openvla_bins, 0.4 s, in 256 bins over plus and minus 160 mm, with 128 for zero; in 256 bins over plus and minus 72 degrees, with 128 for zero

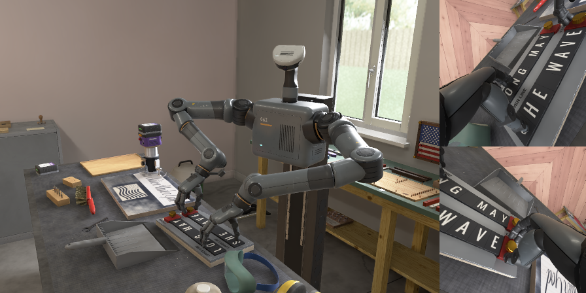R -116 241 1471, -1 96 27, -88 12 -46, 34, tips 16 21 123, 26 72 125, 6 72 125, -13 40 65. L 5 308 1252, -2 97 25, 99 -2 17, 96, tips 17 8 122, 29 -106 123, 6 -107 124, -18 -107 121. Base. Camera 674, 1 -96 -27

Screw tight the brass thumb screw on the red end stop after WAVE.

128 128 129 128 53 107 92 128 128 128 128 128 128 128 128 128 128 128 128 128 128 128 128 128 128 255 129 128 128 128 128 128 128 128 128 128 128 128 128 128 128
